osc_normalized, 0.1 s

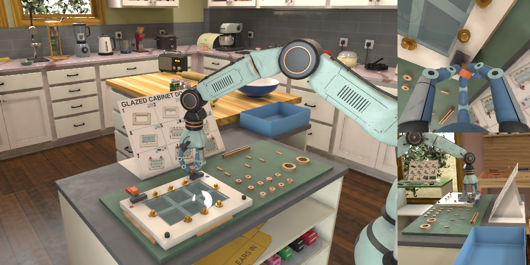R 568 241 67, 4 0 -100, 100 0 4, 17, tips 0 -15 146, 15 8 146, -15 7 146. Base. Camera -241 878 586, 72 -59 -35, -63 -77 0

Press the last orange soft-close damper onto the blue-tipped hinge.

[0.000, 0.000, 0.000, 0.000, 0.000, 0.000, 0.67, 0.000, -0.014, 0.000, 0.014, 0.007, 0.001, -0.015, 0.007, 0.000, 0.000, 0.000, 0.000]
